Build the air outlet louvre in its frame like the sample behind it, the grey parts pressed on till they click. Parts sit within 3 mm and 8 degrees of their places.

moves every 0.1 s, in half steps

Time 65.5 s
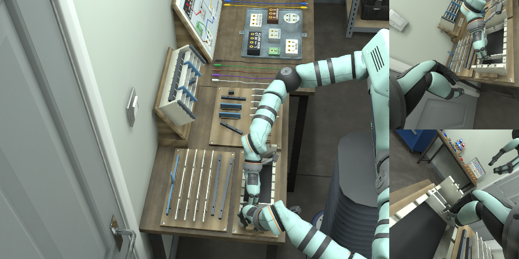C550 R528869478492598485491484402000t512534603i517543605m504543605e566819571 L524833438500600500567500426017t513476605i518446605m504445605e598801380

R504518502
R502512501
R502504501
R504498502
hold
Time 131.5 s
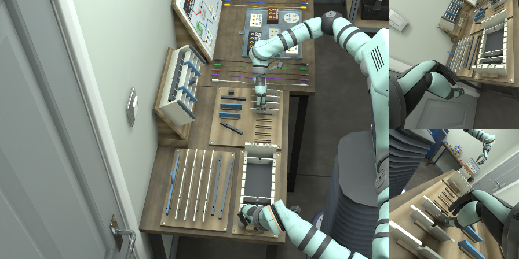C550 R544869588497598481486480403014t513526605i518553605m503552606e614814639 L524833438500600500567500426017t513476605i518446605m504445605e598801380

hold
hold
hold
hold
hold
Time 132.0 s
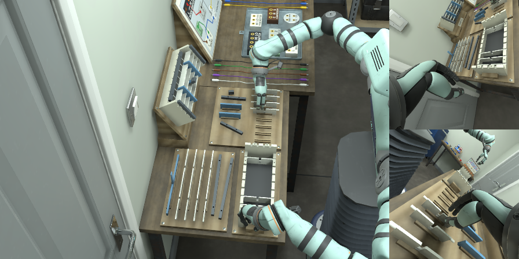C550 R544869588497598481486480403014t513526605i518553605m503552606e614814639 L524833438500600500567500426017t513476605i518446605m504445605e598801380

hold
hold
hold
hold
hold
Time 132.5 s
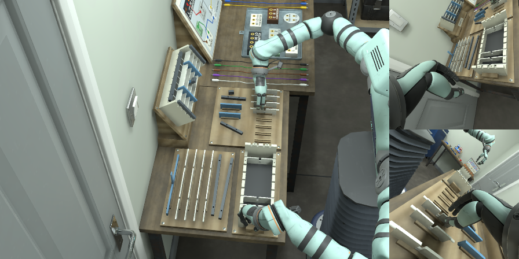C550 R544869588497598481486480403014t513526605i518553605m503552606e614814639 L524833438500600500567500426017t513476605i518446605m504445605e598801380

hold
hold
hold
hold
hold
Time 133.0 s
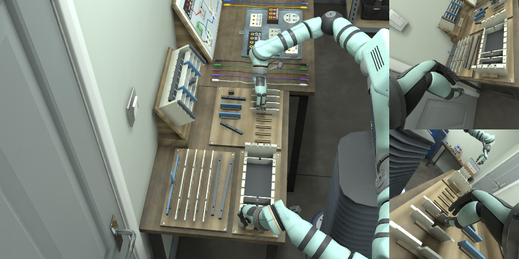C550 R544869588497598481486480403014t513526605i518553605m503552606e614814639 L524833438500600500567500426017t513476605i518446605m504445605e598801380

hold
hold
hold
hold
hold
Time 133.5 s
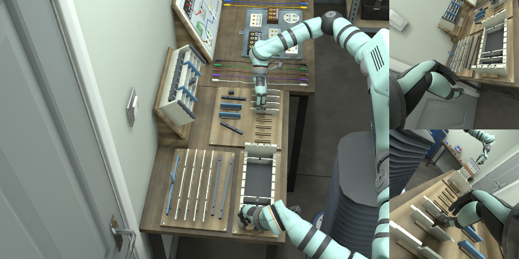C550 R544869588497598481486480403014t513526605i518553605m503552606e614814639 L524833438500600500567500426017t513476605i518446605m504445605e598801380

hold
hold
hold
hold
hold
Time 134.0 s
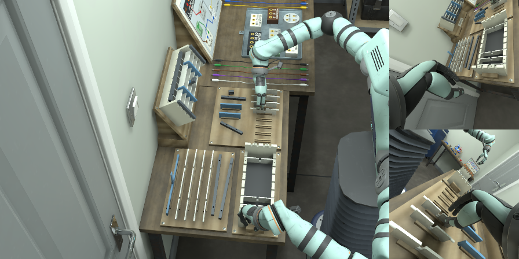C550 R544869588497598481486480403014t513526605i518553605m503552606e614814639 L524833438500600500567500426017t513476605i518446605m504445605e598801380

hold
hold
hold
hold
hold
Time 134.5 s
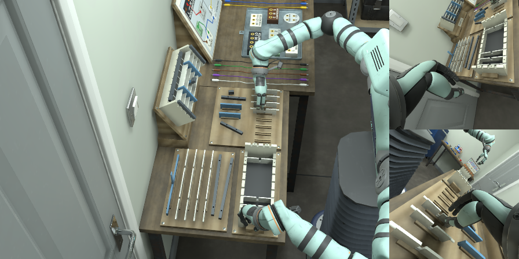C550 R544869588497598481486480403014t513526605i518553605m503552606e614814639 L524833438500600500567500426017t513476605i518446605m504445605e598801380

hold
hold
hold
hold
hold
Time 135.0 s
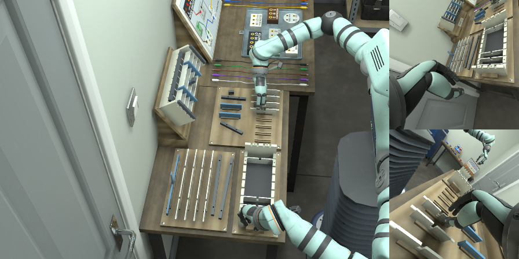C550 R544869588497598481486480403014t513526605i518553605m503552606e614814639 L524833438500600500567500426017t513476605i518446605m504445605e598801380

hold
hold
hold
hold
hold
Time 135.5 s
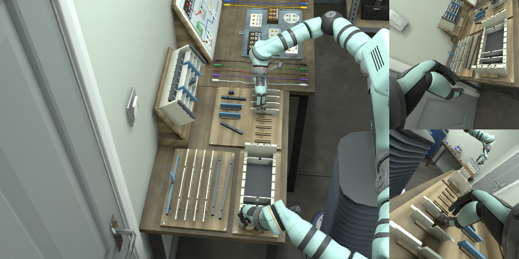C550 R544869588497598481486480403014t513526605i518553605m503552606e614814639 L524833438500600500567500426017t513476605i518446605m504445605e598801380

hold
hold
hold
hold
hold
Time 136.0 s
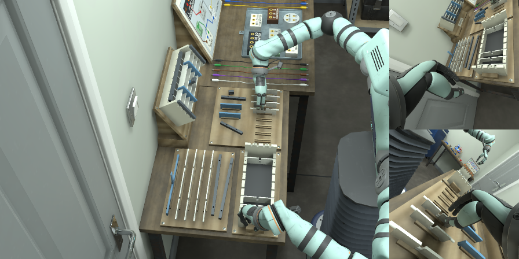C550 R544869588497598481486480403014t513526605i518553605m503552606e614814639 L524833438500600500567500426017t513476605i518446605m504445605e598801380

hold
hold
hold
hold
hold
